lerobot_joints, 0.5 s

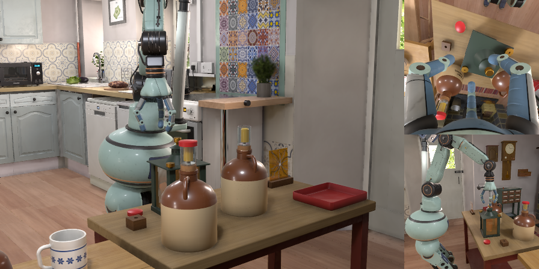R joints 38 13 109 6 53 -108, 344 -262 282, 0 1 -100, 39 92 1, 72, tips 0 -44 147, 38 22 147, -38 22 147. Torso joints 286. Base. Camera 1492 -1214 498, -70 70 -16, 71 71 -1
{"j1.pos": 37.8, "j2.pos": 13.0, "j3.pos": 108.9, "j4.pos": 6.3, "j5.pos": 53.0, "j6.pos": -108.4, "grip.pos": 50, "thumb_x.pos": 0.0, "thumb_y.pos": -43.9, "thumb_z.pos": 146.6, "index_x.pos": 37.8, "index_y.pos": 22.0, "index_z.pos": 147.1, "middle_x.pos": -38.0, "middle_y.pos": 21.8, "middle_z.pos": 146.9, "t1.pos": 286.1, "forward.pos": 0.0, "left.pos": 0.0, "turn_left.pos": 0.0}

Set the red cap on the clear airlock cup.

{"j1.pos": 46.3, "j2.pos": 22.4, "j3.pos": 113.4, "j4.pos": 8.1, "j5.pos": 39.8, "j6.pos": -121.3, "grip.pos": 50, "thumb_x.pos": 0.0, "thumb_y.pos": -43.9, "thumb_z.pos": 146.6, "index_x.pos": 37.9, "index_y.pos": 22.1, "index_z.pos": 147.1, "middle_x.pos": -38.0, "middle_y.pos": 21.9, "middle_z.pos": 146.8, "t1.pos": 286.1, "forward.pos": 0.0, "left.pos": 0.0, "turn_left.pos": 0.0}
